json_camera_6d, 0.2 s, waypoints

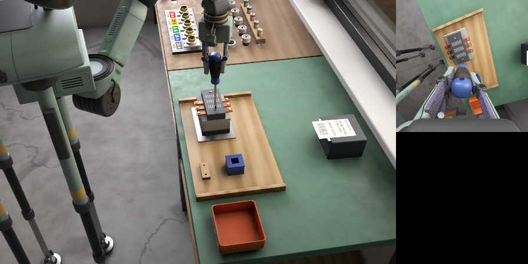R 49 -189 1266, 1 72 69, 98 13 -16, 31. Base. Camera 1012, -1 -72 -69
{"arm": {"position": [0.049, -0.189, 1.266], "rotation": [0.202, -0.679, 0.706, 0.979, 0.129, -0.156], "gripper": 0.031}, "base": [0.000, 0.000, 0.000]}

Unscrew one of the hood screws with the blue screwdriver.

{"arm": {"position": [0.051, -0.186, 1.267], "rotation": [-0.340, -0.643, 0.686, 0.940, -0.245, 0.236], "gripper": 0.022}, "base": [0.000, 0.000, 0.000]}
